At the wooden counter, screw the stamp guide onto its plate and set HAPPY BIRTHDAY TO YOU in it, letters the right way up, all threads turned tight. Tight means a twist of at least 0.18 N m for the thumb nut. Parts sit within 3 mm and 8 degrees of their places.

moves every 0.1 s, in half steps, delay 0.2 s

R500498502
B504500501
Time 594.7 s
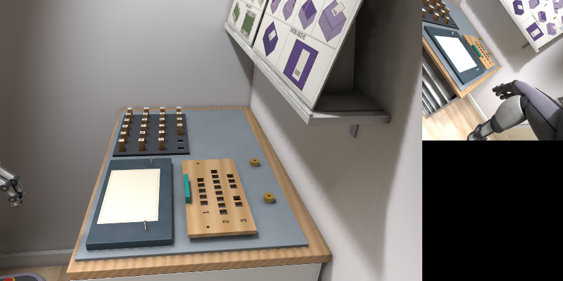C528 R414583355500600500597500524081t513490603i518589604m503590605r489590602e356516406

B513498505
B527497509
B540496513
B551495517
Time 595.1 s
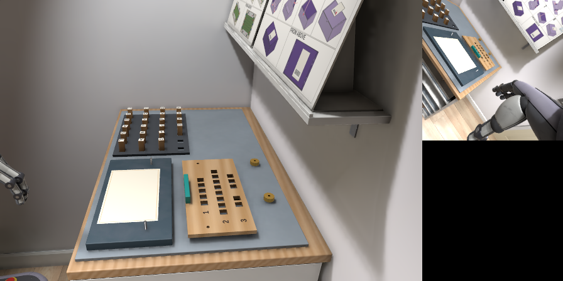C528 R419583357501600500597499526081t513490603i518589604m503590605r489590602e362516407

B558494520
B562493521
R498498502 B563493521
B561494521
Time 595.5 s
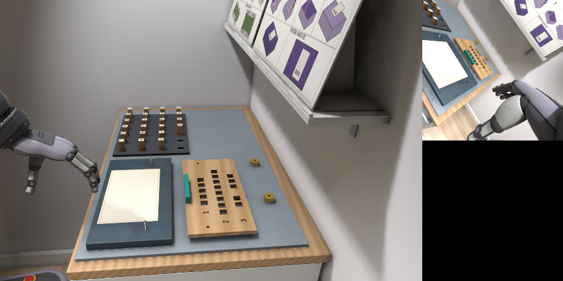C528 R449583368500600500595500531081t513490603i518589604m503590605r489590602e387516415

B556495519
B547495516
B536496513
B524498509
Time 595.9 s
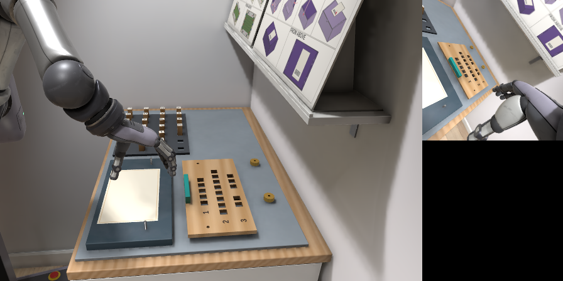C528 R480584382500600500593500537081t513490603i518589604m503590605r489590602e413516424

B511499504
hold
hold
hold
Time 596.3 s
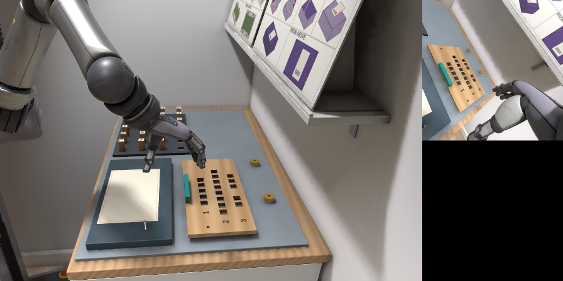C528 R484583385500600500593500538081t513490603i518589604m503590605r489590602e419516427

hold
hold
hold
hold
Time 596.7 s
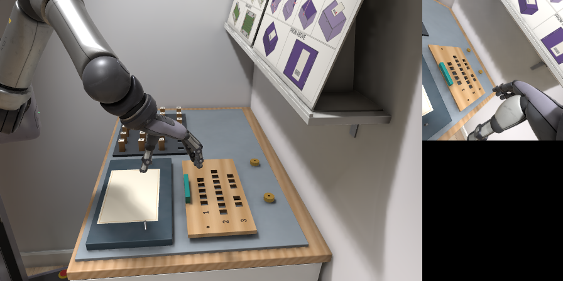C528 R485583384500600500593500538081t513490603i518589604m503590605r489590602e419516427

hold
R499500504
R500508512504498503500
R501520525509496508500
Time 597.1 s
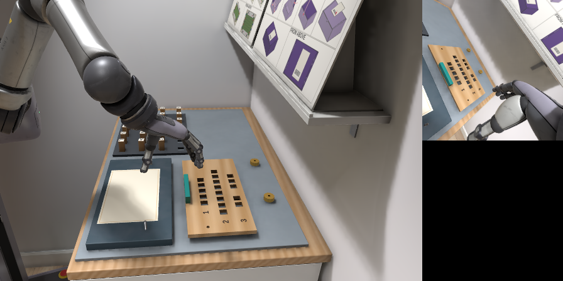C528 R484583384500600500593500538081t513490603i518589604m503590605r489590602e419516427

R503534539513494515500e511506486
R503546556519492520500e514508480
R503554570524490523500e515512474
R500560586529488528500e519516473
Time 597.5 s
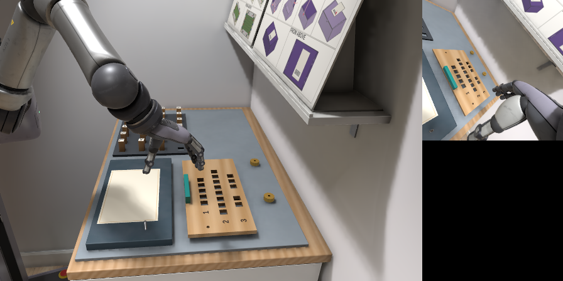C528 R485590392491599509591505541081t513490603i518589604m503590605r489590602e421517425

R495564601532486533500e523520468
R490562614536484537500e525522466
R484558627537482542500e526524462
R478548636538478544500e526528458
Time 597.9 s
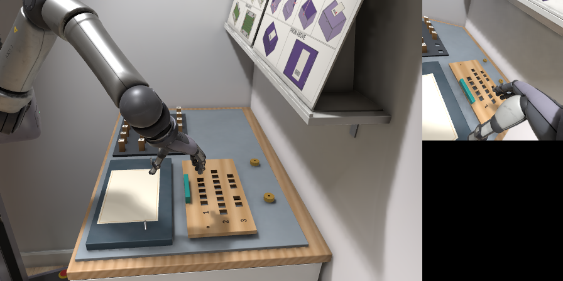C528 R484601409470592526585513551081t513490603i518589604m503590605r489590602e425520421

R469538641538476544500e527532454
R460526641536472544500e526536452
R451514639535468541500e526540448
R438504629533460539500e525546444
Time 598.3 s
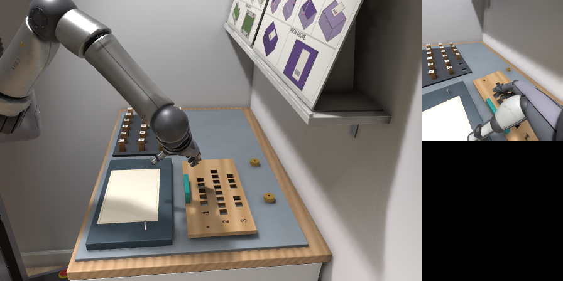C528 R478607431446576537574521564081t513490603i518589604m503590605r489590602e429525413

R427496614532452533500e526552438
R417492594532444525500e523562431
R411488568534438513500e519570424
R412486544535434499500e513578421
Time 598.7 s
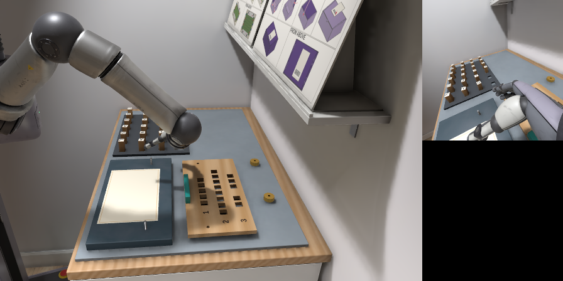C528 R466606451423555531549520585081t513490603i518589604m503590605r489590602e434534404

R421484521536434484500e505580420
R436480502536440472500e495582420
R454478485534448464500e485582420
R475478471529458455500e476578424
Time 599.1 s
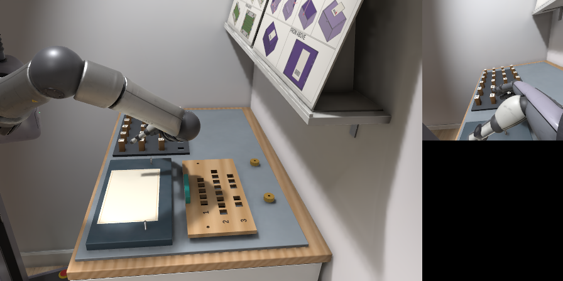C528 R451604455418557509509496600081t513490603i518589604m503590605r489590602e435547390

R492480460524466448500e467576426
R508482451519476443500e462572434
R520484441513486441500e457568439
R529482434507496440500e452562444
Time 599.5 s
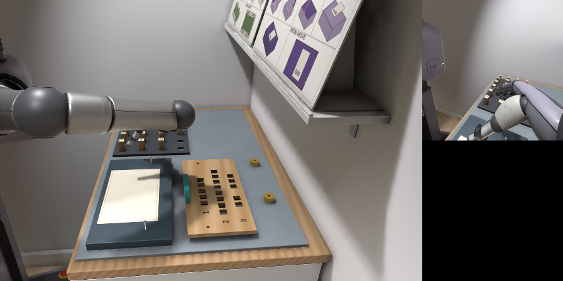C528 R450601449435576504488484598081t513490603i518589604m503590605r489590602e430560377

R534482427501504441500e447550449
R537482424497510444500e444544453
R536482421493514450500
R533482423492516456500
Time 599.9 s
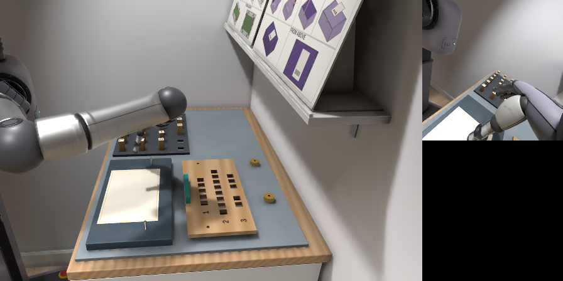C528 R458599435468595506483488598081t513490603i518589604m503590605r489590602e421569368

R529482426492518460500
R523482433490518466500
R517484442491516472500
R513486454492514480500
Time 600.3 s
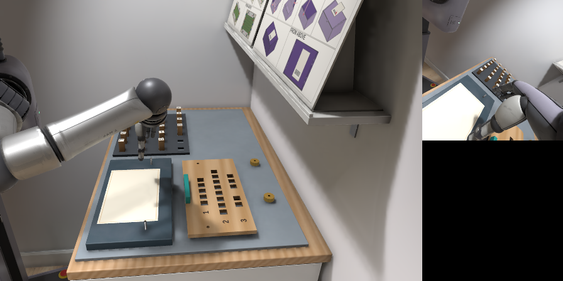C528 R464596422492600504492496600081t513490603i518589604m503590605r489590602e413575363

R508490467492510486500
R504494480
hold
hold
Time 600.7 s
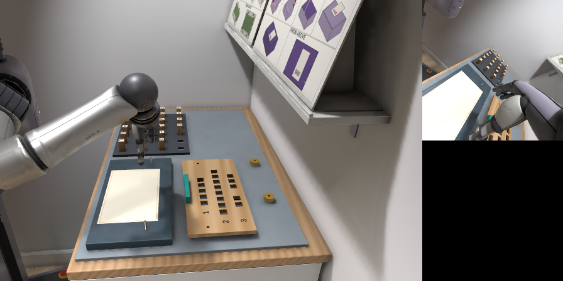C528 R465595417499600500497500600081t513490603i518589604m503590605r489590602e409578361

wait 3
R499498504
R499498506
hold
Re492490498
hold
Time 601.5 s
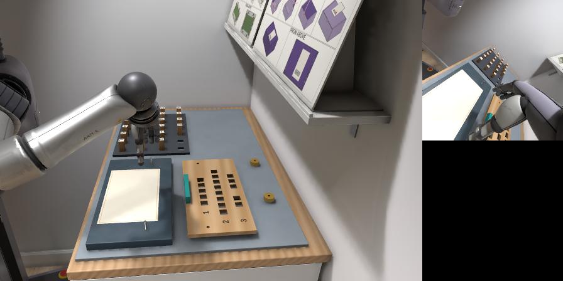C528 R465595417499600500497500600081t513490603i518589604m503590605r489590602e409578361

Re492492498
hold
Rt500502501i500498501m500498500r500498500
Rt500510501i500489501m500489500r500489500
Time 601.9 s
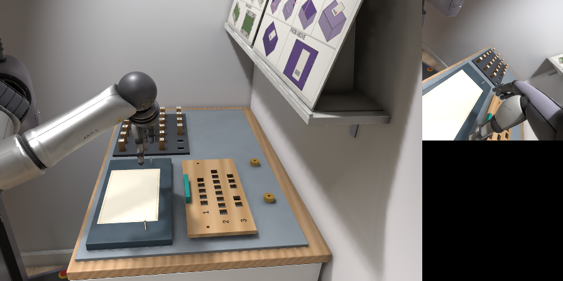C528 R465595417499600500497500600081t513490603i518589604m503590605r489590602e409578361

Rt500511501i500488501m500488500r500488500
Rt500513500i500488500m500488500r500489500
Rt500511500i500490500m500488500r500488500
Rt500503500i500499500m500499500r500494500
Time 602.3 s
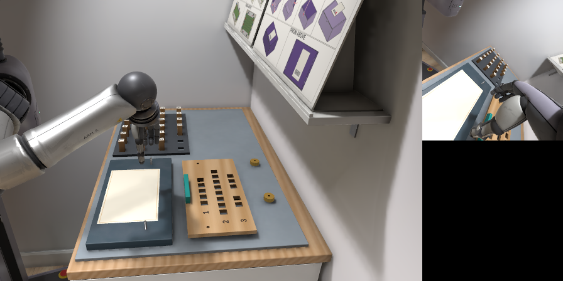C528 R465595417499600500497500600060t513503605i518575605m503576605r490576602e409578361

Rt501515499i500492499m500495499r500493500
Rt500505500i500496500m500495500
Ri500496500m500495500
Rt500506499i500496500
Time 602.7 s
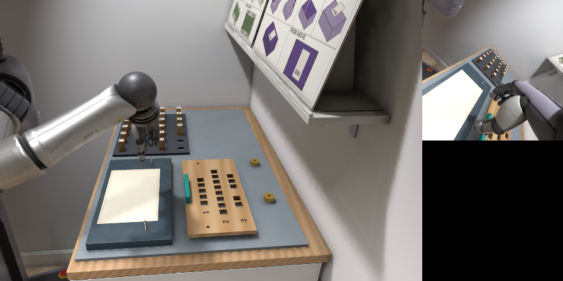C528 R465595417499600500497500600043t513513604i518568605m503569605r490568602e409578361

Rt500499500i500499500m500499500
R500500502500496498500m500499500
R504504503500492498500
R509512506500482500500
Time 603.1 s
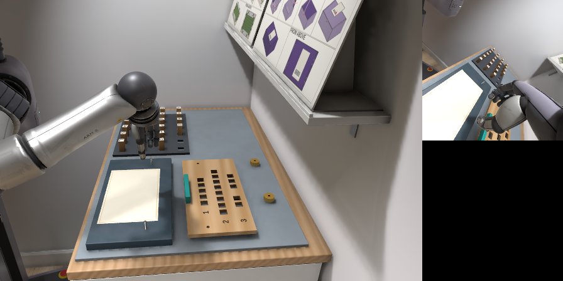C528 R465595417500600500497500600041t513514604i518566605m503568605r490568602e409578361

R515520507500472500500
R520526510500462500500
R524528511500456500500
R526530511498454500500
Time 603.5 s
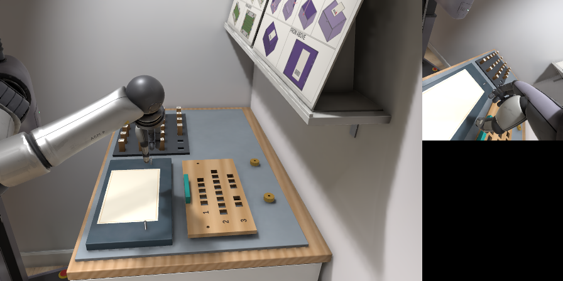C528 R468598418500600500479500598042t513512604i518567605m503567605r490568602e412575363

R527530509498454500500
R525530509500454500500
R524528511500452500500
R524526511500452500500
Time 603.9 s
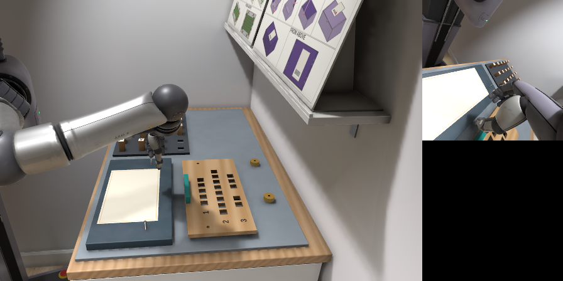C528 R473604419500600500453500588042t513512604i518567605m503567605r490568602e420570367

R524526511500452500500
R526526511500452498500
R524524511500452498500
R525524509498454498500
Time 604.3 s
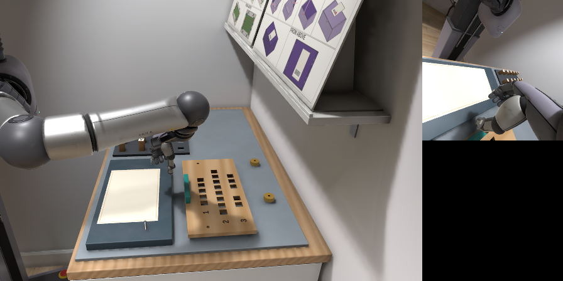C528 R477608420500600500432500574042t513512604i518567605m503567605r490568602e429566374

R525522509498454500500
R525520509500454500500
R524520511500452500500
R524518511500452500500
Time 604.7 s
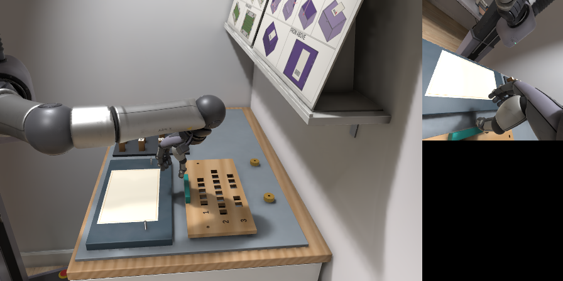C528 R481612422500600500415500552042t513512604i518567605m503567605r490568602e436564383

R524518511500452498500
R525516509500452498500
R525514509498452498500
R525512509498454500500
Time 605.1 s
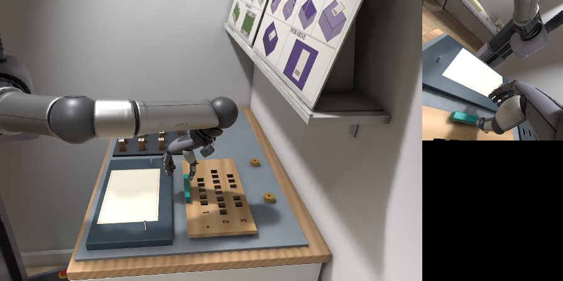C528 R487616423500600501402500522042t513512604i518567605m503567605r490568602e442564392

R524510511498454500500
R520508510500458500500
R517504507500464500500
R511502504500476498500
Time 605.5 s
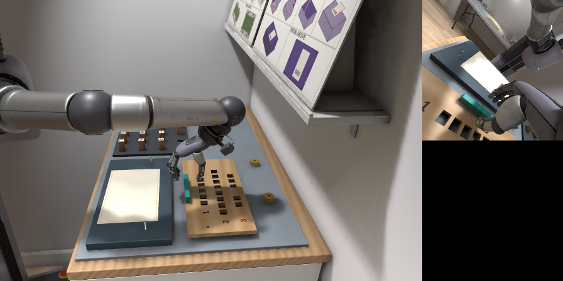C528 R491618425500600500400500496042t513512604i518567605m503567605r490568602e447565401

R506500503500486498500
R502502502
R498506502
R498506502
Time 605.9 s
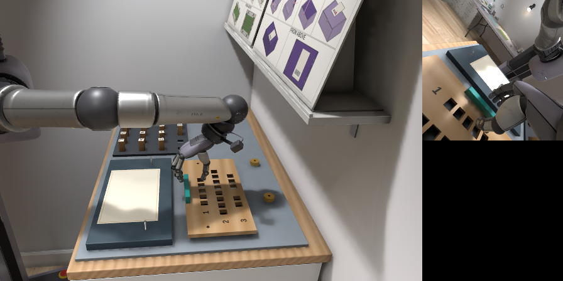C528 R492619425501600501401501487042t513512604i518567605m503567605r490568602e448565404

hold
hold
hold
hold
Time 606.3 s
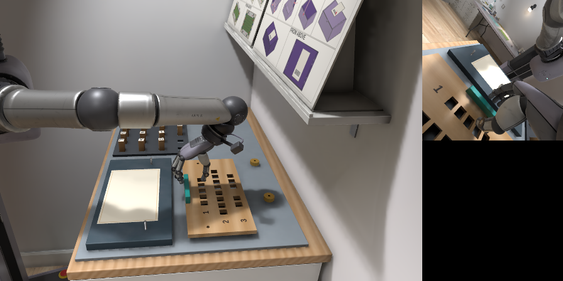C528 R492619425501600500401501487042t513512604i518567605m503567605r490568602e448565404

hold
hold
R496496499
hold
hold
R498498502
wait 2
R496512501
R494526501498500502500
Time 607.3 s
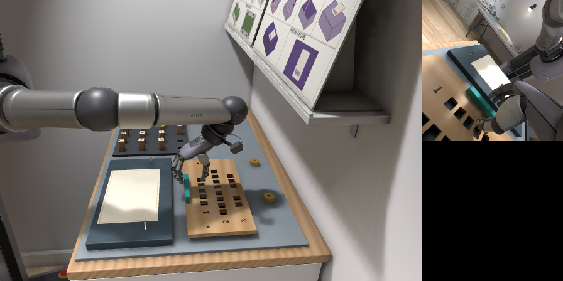C528 R492619425501600500401501487042t513512604i518567605m503567605r490568602e448565404

R494536499
R498536502
R498532502
R498526502
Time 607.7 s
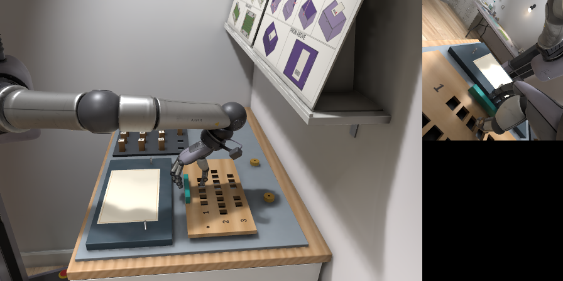C528 R492625425500600499401500487042t513512604i518567605m503567605r490568602e448567404

R498520502
R498514502
R498508502
hold
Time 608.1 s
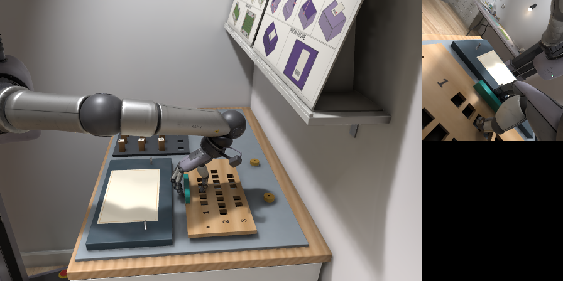C528 R492629425500600499401500487042t513512604i518567605m503567605r490568602e449569405

hold
hold
Rt500504500i500496500m500496500r500496500
Rt500505500i500495500m500495500r500495500
Ri500495500m500495500r500495500
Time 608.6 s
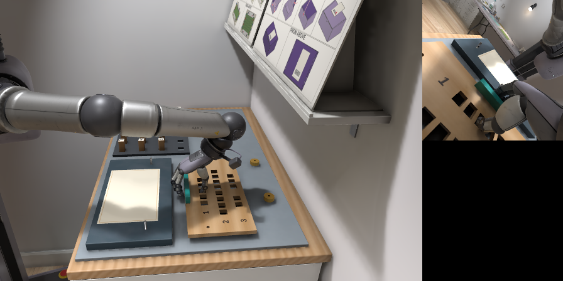C528 R492629425500600499401500487041t513513604i518566605m503566605r490567602e449569405

Rt500501500i500495500m500495500r500495500
Rt500499500i500499500m500498500r500495500
Rt501512498i500494499m500498499r500495500
Rt502526493i500487497m500495498r500497499
Rt503535487i499482494m500492497r500495499
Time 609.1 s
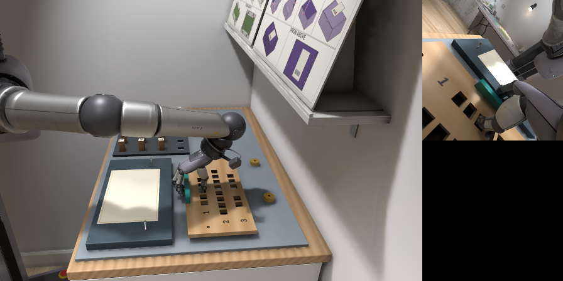C528 R492629425500600500401500487032t513516604i518561605m503561605r489561603e449569405

Rt503533488r500494498
Rt503534488i499480494m500490497
hold
hold
Rt503534487r501495499
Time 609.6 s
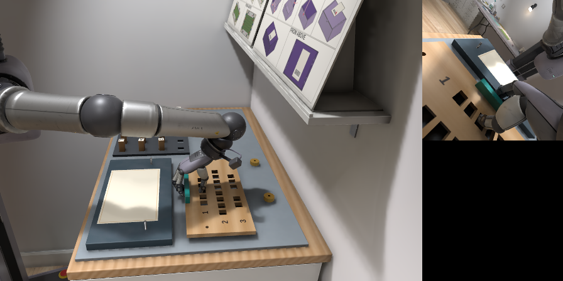C528 R492629425500600499401500487031t513517604i517560605m503561605r489560602e449569405

hold
hold
hold
R498496500
R498492500
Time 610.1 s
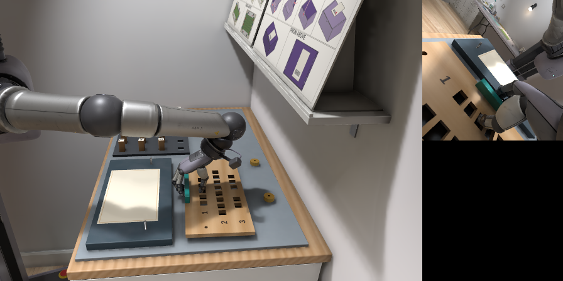C528 R492629425500600499401500487031t513517604i517561605m503561605r489561602e449569405

R498482500
R498468502
R498454502
R498448502
R496450501t501534487m501491498
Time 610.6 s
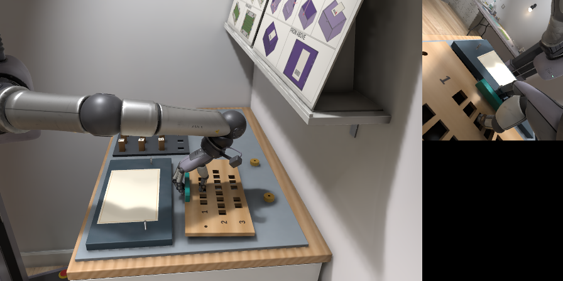C528 R492627425500600499401500487031t514517604i517561605m503560605r489560602e448567405

R496464501
R498480502500500498500
R498492502
hold
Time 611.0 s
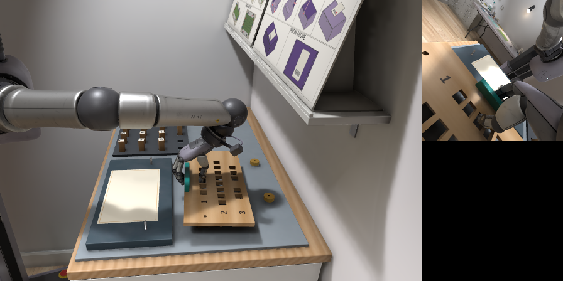C528 R492619425500600500401500487031t514517604i517561605m503560605r489560602e448564404

hold
Rt500534487
R498490502500502498500
R496482501500508498500
